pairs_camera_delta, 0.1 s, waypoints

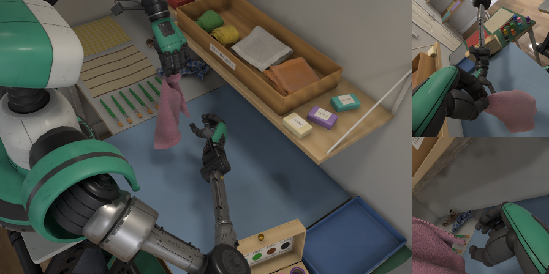R -20 -45 1214, -63 -35 70, 76 -48 44, 31, tips 15 24 124, 21 70 125, 4 70 125, -12 70 121, -27 72 109. L -106 -188 1101, 0 67 75, -52 -64 57, 0, tips 19 -44 123, 21 -59 126, 4 -55 124, -12 -52 121, -28 -55 109. Base. Camera 1092, 1 -67 -75

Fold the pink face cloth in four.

R: position x=-1 y=-4 z=-3 rotation rx=+0.0 ry=-3.7 rz=-4.1 grip=-5 thumb thumb_x=+0 thumb_y=+2 thumb_z=+0 index index_x=+0 index_y=-2 index_z=+0 middle middle_x=+0 middle_y=-2 middle_z=+0 ring ring_x=+0 ring_y=-1 ring_z=+0 little little_x=+0 little_y=-1 little_z=+0 | L: position x=+0 y=+0 z=+0 thumb thumb_x=-2 thumb_y=-10 thumb_z=-4 index index_x=-1 index_y=+9 index_z=-4 middle middle_x=+0 middle_y=+3 middle_z=-2 ring ring_x=+0 ring_y=+0 ring_z=+0 little little_x=+0 little_y=-1 little_z=+0
